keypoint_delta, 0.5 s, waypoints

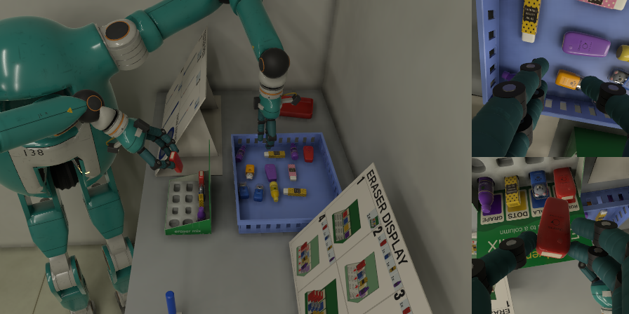R -151 706 820, 68 72 13, -6 -12 99, 27, tips 0 -20 146, 12 26 147, -12 22 146. L 94 750 970, -3 100 6, 18 6 -98, 28, tips 0 36 144, 12 -10 156, -12 -10 156. Base. Camera 862, 1 65 76, 100 -2 0

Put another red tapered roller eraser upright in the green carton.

R506578531516480519505495489t500506499i500500500m500492498 L518534535499504528513489536t500500500i500499500m500496501 B500500500
